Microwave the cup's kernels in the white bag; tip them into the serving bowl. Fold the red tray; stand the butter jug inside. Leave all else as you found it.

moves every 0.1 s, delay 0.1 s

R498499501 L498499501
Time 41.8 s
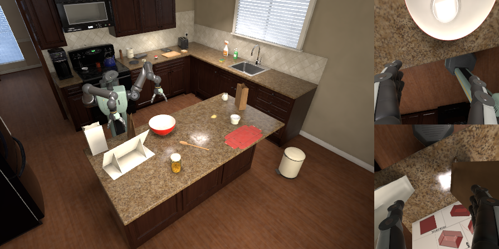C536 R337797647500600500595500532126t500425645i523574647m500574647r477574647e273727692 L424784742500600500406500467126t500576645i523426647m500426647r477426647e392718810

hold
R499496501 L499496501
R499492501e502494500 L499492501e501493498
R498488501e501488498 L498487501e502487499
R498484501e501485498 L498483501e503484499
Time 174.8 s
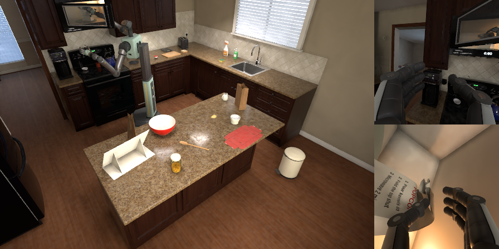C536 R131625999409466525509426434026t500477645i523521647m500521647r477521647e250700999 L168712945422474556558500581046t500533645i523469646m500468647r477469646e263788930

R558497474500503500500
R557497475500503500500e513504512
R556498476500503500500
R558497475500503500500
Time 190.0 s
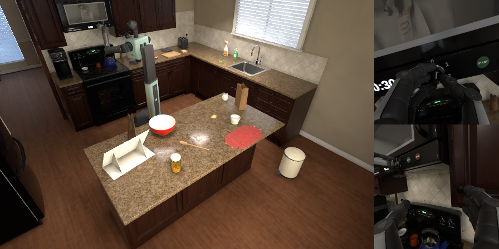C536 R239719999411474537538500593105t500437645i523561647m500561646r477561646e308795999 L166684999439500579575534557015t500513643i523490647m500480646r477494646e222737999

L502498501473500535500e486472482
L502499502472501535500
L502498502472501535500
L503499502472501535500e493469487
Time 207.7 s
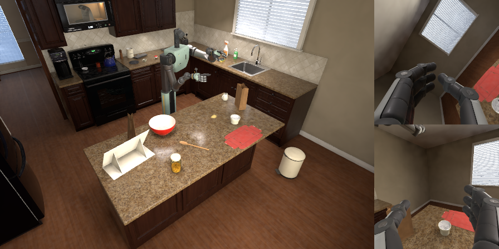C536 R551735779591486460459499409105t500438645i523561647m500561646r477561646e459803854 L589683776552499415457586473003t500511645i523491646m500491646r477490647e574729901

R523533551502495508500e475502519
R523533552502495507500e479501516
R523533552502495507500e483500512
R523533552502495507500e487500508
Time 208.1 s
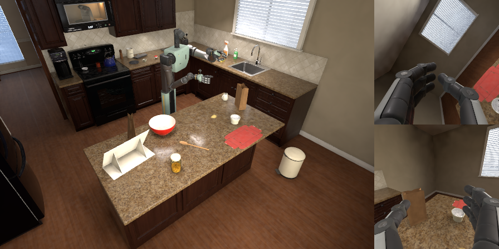C536 R563752803594499467467497406105t500438645i523561647m500561646r477561646e447805864 L589684776552500415457586473003t500511645i523491646m500491646r477490647e574729901

R522532550502495507500e493500504
R523533551503495508500e498499505
R523533550503495508500e503500499
R523533551502495508500e507500496
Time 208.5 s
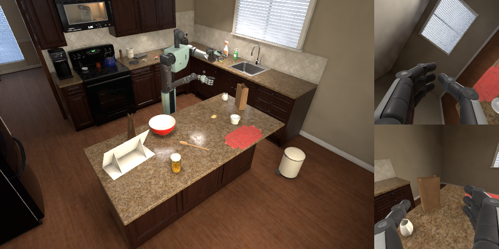C536 R574767825596511474474498403105t500438645i523561647m500561646r477561646e443804868 L589683776552500415457586473003t500511645i523491646m500491646r477490647e574729901

R523533551502495508500e511500495
R522532550502495507500e515500491
R522534549502495508500e517500494
R520541542502494508500e516499495
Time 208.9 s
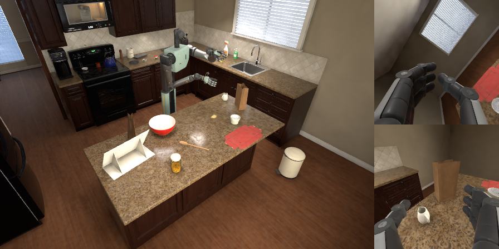C536 R585782848596523482482499402105t500438645i523561647m500561646r477561646e446805866 L589683776552500415457586473003t500511645i523491646m500491646r477490647e574729901

R518547533502493508500e512499493
R513555520501492508500e506500489
R509560508501491507500e503501486
R507563501501490506500e504501483
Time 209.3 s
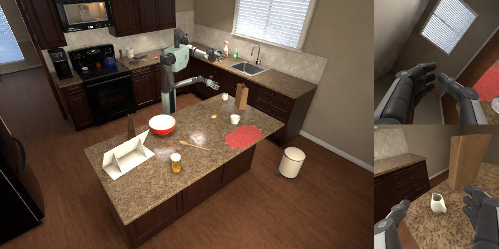C536 R593800862594533491490499400105t500438645i523561647m500561646r477561646e451804863 L589683776552500415457586473003t500511645i523491646m500491646r477490647e574728901

R506559499501491506500e508500484
R503537499500494504500
hold
R498500501
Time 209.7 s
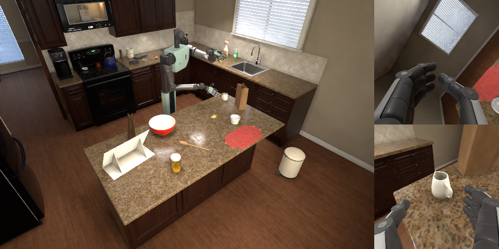C536 R597827862591542503503500400105t500438645i523561647m500560646r477561646e453805857 L589684776552500415457586474003t500511645i523491646m500491646r477490647e574729901

hold
hold
hold
R501499500
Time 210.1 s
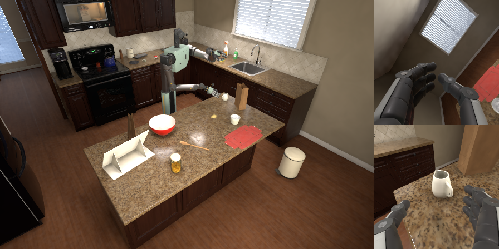C536 R596827863591542503504500400105t500438645i523561647m500560646r477561646e453805857 L589683776552499415457586473003t500511645i523491646m500491646r477490647e574729901

R501499501
hold
hold
hold
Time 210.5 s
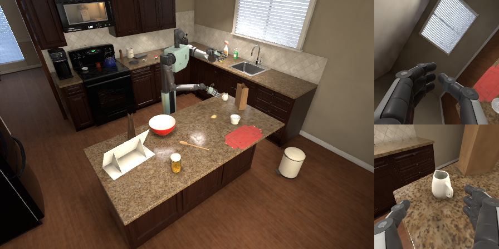C536 R597827862591542503504500400105t500438645i523561647m500560646r477561646e453804857 L589684776552500415457586473003t500511645i523491646m500491646r477490647e574729901

hold
hold
R510505495500496500500t500504500i500497500m500496500r500496500
R522511490501493500500t500505500i500495500m500495500r500495500
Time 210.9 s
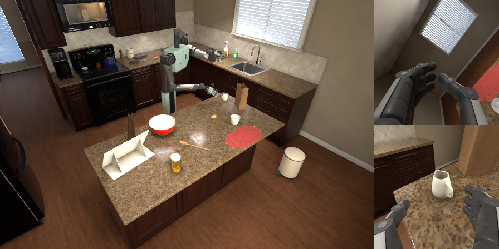C536 R597827863591542503504500400105t500438645i523561647m500560646r477561646e453804857 L589683776552500415457586473003t500511645i523491646m500491646r477490647e574729901

R527514488501492500500
R527514490500492500500t500502500i500499500m500499500
R526514495500494500500t500506501i500498500m500497501r500496501
R526513500t500501500i500499500m500499500r500499500
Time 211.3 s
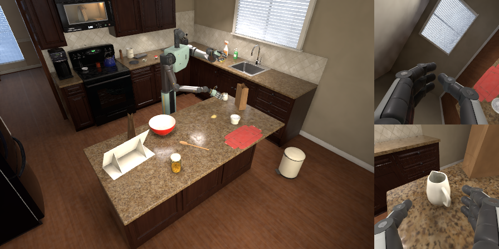C536 R608833858590542514515500401097t500442645i523557647m500556646r477556646e465802850 L589684776552500415457586473003t500511645i523491646m500491646r477490647e574729901

R526513505t500501500m500498500r500498500e535485490
R524513506t500499500m500501500r500501500e535483489
R514508502m500501500e522488496
hold
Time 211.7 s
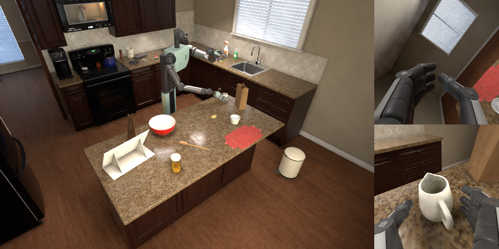C536 R620839859589542516518500402094t500443645i523556647m500554647r477554646e479796846 L589683776552500415457586473003t500511645i523491646m500491646r477490647e574729901

hold
hold
hold
hold
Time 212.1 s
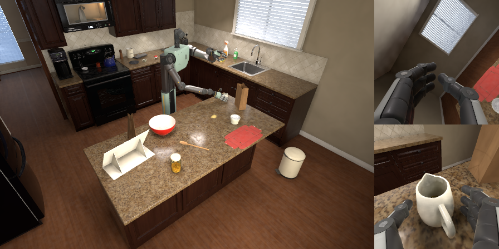C536 R621840859589542516517500402095t500443645i523556647m500555647r477555647e480795847 L589683776552500415457586473003t500511645i523491646m500491646r477490647e574729901

Rt500503500i500497500m500498500r500497500
Rt500507500i500494500m500494500r500494500
Rt500510500i500491500m500491500r500491500
Rt500510500i500490500m500489500r500489500
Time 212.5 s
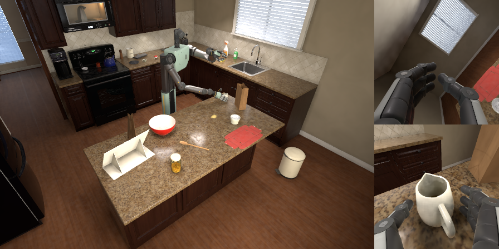C536 R621840859589542516517500402090t500445645i523553647m500553647r477553647e480795847 L589684776552500415457586473003t500511645i523491646m500491646r477490647e574729901

Rt500508500i500489500m500489500r500489500
Rt500506500i500488500m500488500r500488500
Rt500505500i500488500m500488500r500488500
Rt500506500i500489500m500490500r500490500
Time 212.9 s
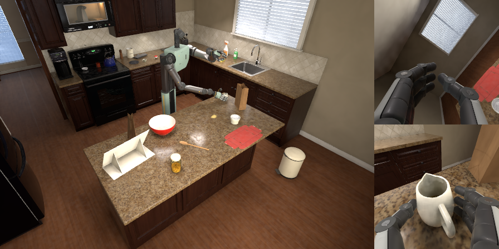C536 R621840859589542516517500402068t500454645i523541647m500540647r477540647e480795847 L589683776552500415457586473003t500511645i523491646m500491646r477490647e574729901

Rt500496500i500495500m500500499r500501500
Rt500500499i500500499m500499500r500499500
Rt500506499i500499499m500497499r500497499
Rt500512499i500496499m500493499r500493499
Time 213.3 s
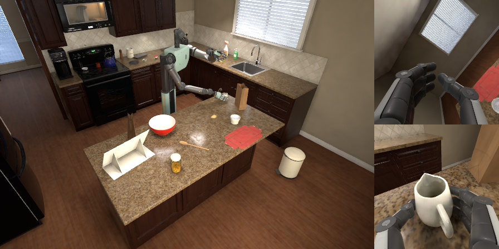C536 R621840859589542516517500402065t500454645i523532646m500536647r477536647e480795847 L589683776552500415457586473003t500511645i523491646m500491646r477490647e574729901

Rt500514499i500495500m500492499r500492499
Rm500492499r500492499
Rt500514499i500495500m500490499r500490499
Ri500495499
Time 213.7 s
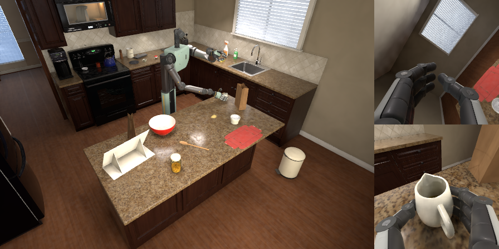C536 R621840859589542516517500402061t500457645i523530646m500535646r477535647e480795847 L589683776552500415457586473003t500511645i523491646m500491646r477490647e574729901

hold
R499497500
R500481500
R499462499
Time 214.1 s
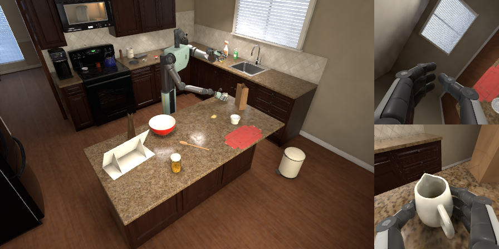C536 R621840859589542516517500402060t500457645i523529646m500535647r477535647e480795847 L589683776552500415457586473003t500511645i523491646m500491646r477490647e574729901

R494454495500501500500
R486458488500502500500
R478470479500505500500
R470485471499507500500e473511490
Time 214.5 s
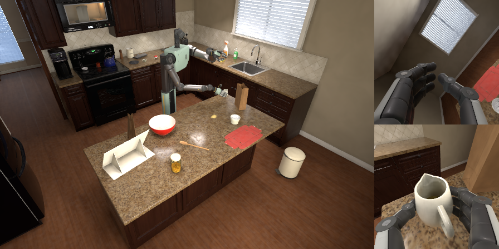C536 R619823856589542514516500401060t500457645i523529646m500535647r477535647e475797845 L589683776552500415457586473003t500511645i523491646m500491646r477490647e574729901

R467492468500508500500e469510490
R466495467500508500500e469509492
R467497468500508500500e469507494
R467497469500509499500e470506494
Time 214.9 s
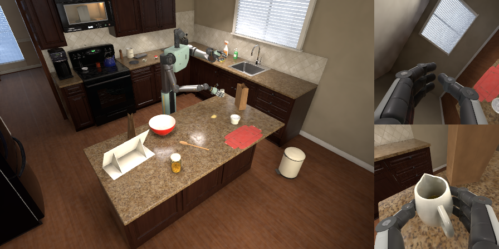C536 R605819843590543504504500400060t500457645i523529646m500535647r477535647e461802842 L589683776552500415457586473003t500511645i523491646m500491646r477490647e574729901

R467496468500509499500
R467497468500508500500
R466497468500508500500
R467498468499508500500
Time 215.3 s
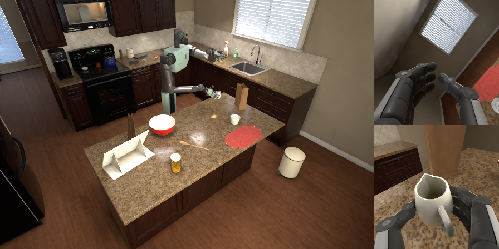C536 R590818828590543493492500400060t500457645i523529646m500535647r477535647e447804840 L589683776552500415457586473003t500511645i523491646m500491646r477490647e574729901

R467497468499509500500
R467497468500509500500e474499494
R467497468500509500500e474497493
R467497468500508500500
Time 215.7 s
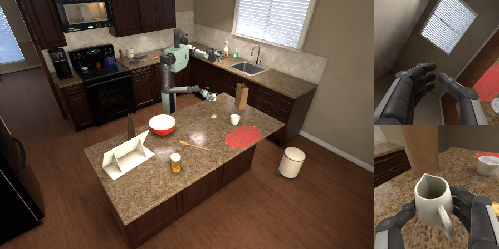C536 R575817814588543481479500402060t500457645i523529646m500535647r477535647e434804839 L589684776552500415457586473003t500511645i523491646m500491646r477490647e574729901

R469497466500508500500
R473498464500509500500
R478499461499509500500
R483500459499508500500e495497489
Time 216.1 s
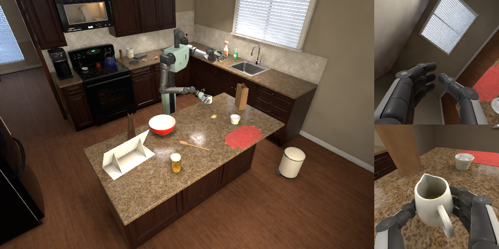C536 R562817798585543470467500406060t500457645i523529646m500535647r477535647e424803837 L589683776552500415457587474003t500511645i523491646m500491646r477490647e574728901

R488501456500508500500e501497485
R492502455500508500500e506498486
R494503456500508500500e509498487
R494502456499508500500e510498487
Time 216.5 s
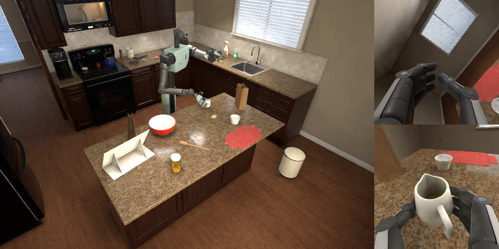C536 R556818778581543460456500410060t500457645i523529646m500535647r477535647e423801832 L589684776552500415457587474003t500511645i523491646m500491646r477490647e574729901

R494501456499508500500e511498486
R494502456500508500500
R494502455500508500500
R493502455500508500500
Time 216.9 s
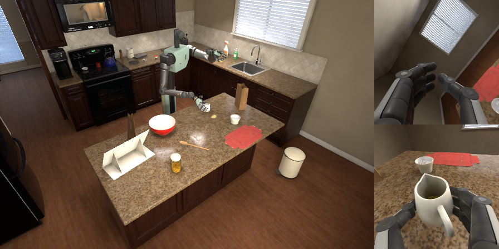C536 R553819761577542452447500415060t500457645i523529646m500535647r477535647e427801826 L589684776552500415457587474003t500511645i523491646m500491646r477490647e574729901

R493502456500508500500
R494502456499508500500e515494483
R494502455499508501500
R494503457500507501500
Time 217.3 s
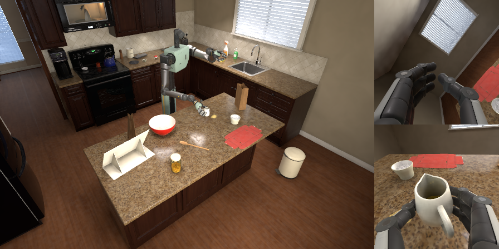C536 R550821737570542442436500423060t500457645i523529646m500535647r477535647e433799820 L589683776552500415457587474003t500511645i523491646m500491646r477490647e574729901

R494511460500507500500
R495520466500507500500
R496531481
R498538495e513498498
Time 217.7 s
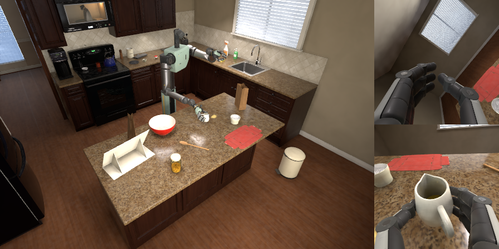C536 R548825721564543436429500430060t500457645i523529646m500535647r477535647e440796815 L589684776552500415457587474003t500511645i523491646m500491646r477490647e574729901

R499527502e508499499
R499508502
hold
R499498503
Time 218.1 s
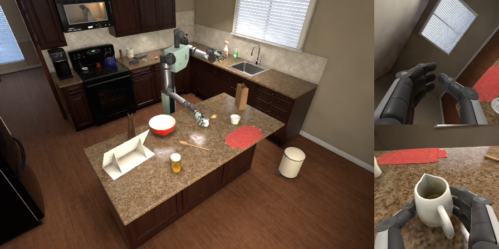C536 R547838717562543434428500431060t500457645i523529646m500535647r477535647e443796814 L589684776552500415457587474003t500511645i523491646m500491646r477490647e574729901

hold
R500499502
R500501501
R500503501
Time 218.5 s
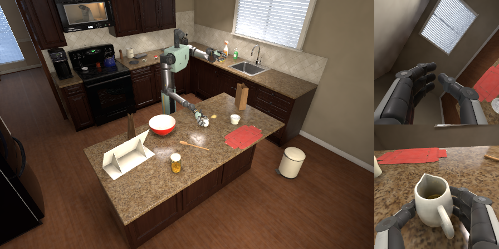C536 R547838717562543434427500431060t500457645i523529646m500535647r477535647e443796814 L589684776552500415457587474003t500511645i523491646m500491646r477490647e574729901

R499504502
R499504502
R499504502
R499498502
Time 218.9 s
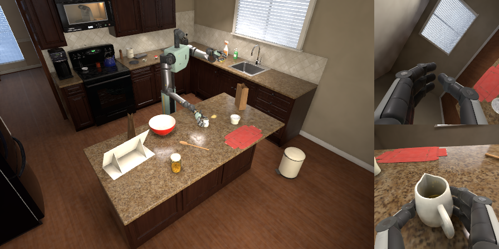C536 R547840717562543434428500431060t500457645i523529646m500535647r477535647e444796814 L589683776552500415457587474003t500511645i523491646m500491646r477490647e574729901

hold
hold
hold
hold
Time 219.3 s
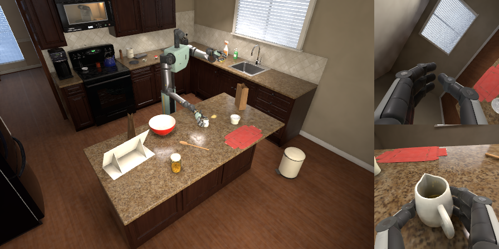C536 R547840717562543435427500431060t500457645i523529646m500535647r477535647e444796814 L589684776552500415457587474003t500511645i523491646m500491646r477490647e574729901

hold
Rm500491499
Rt500506500i500498500m500496500r500496500
Rt500499500i500501500m500500501r500500501
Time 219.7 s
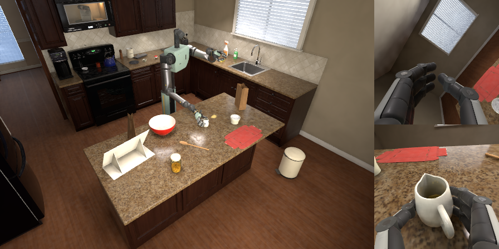C536 R547840717562543434427500431060t500457645i523529646m500535647r477535647e444796814 L589683776552500415457587473003t500511645i523491646m500491646r477490647e574729901

Rm500501500r500501500
Ri500501500
Rt500499500i500501500m500501499r500501499
Rt500499500i500502500m500502500r500502500
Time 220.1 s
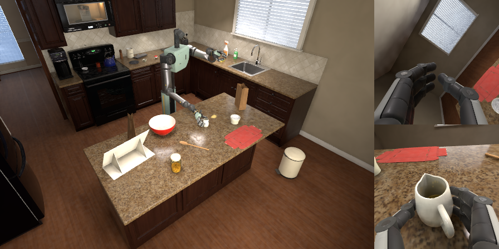C536 R547840717562543434427500431064t500455645i523531646m500536647r477536647e444796814 L589683776552500415457587473003t500511645i523491646m500491646r477490647e574729901

Rt500495500i500506500m500506500r500506500
Rt500491500i500513500m500511500r500511500
Rt500489500i500518500m500513500r500513500
Rt500489500i500518500m500513500r500513500
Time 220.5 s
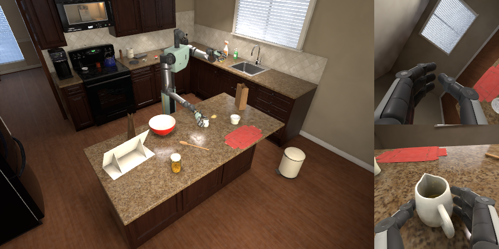C536 R547840717562543434427500431073t500451645i523537646m500542647r477542647e444796814 L589684776552500415457587473003t500511645i523491646m500491646r477490647e574729901

Rt500492500i500513500m500509500r500509500
Rt500496500
Rt500499500r500503499
Rt500501500
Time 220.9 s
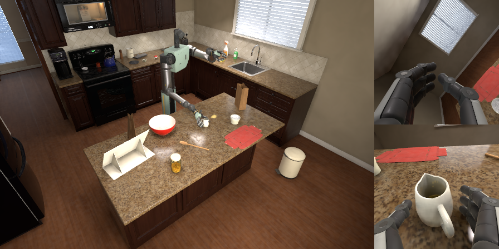C536 R547840717562543434427500431095t500441645i523554647m500554647r477554647e444796814 L589684776552500415457587474003t500511645i523491646m500491646r477490647e574729901

Rt500502500
hold
hold
hold
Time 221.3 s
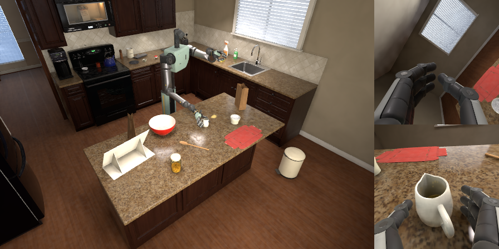C536 R547840717562543434427500431095t500442645i523555647m500555647r477556646e444796814 L589684776552500415457587473003t500511645i523491646m500491646r477490647e574729901

hold
R499498502
R499498503
hold
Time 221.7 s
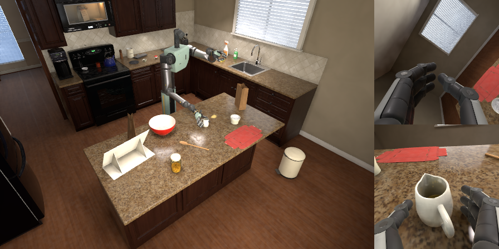C536 R547840717562543434428500431095t500443645i523555647m500555647r477556646e444796815 L589684776552500415457587474003t500511645i523491646m500491646r477490647e574729901

hold
hold
R487487515
R473475529
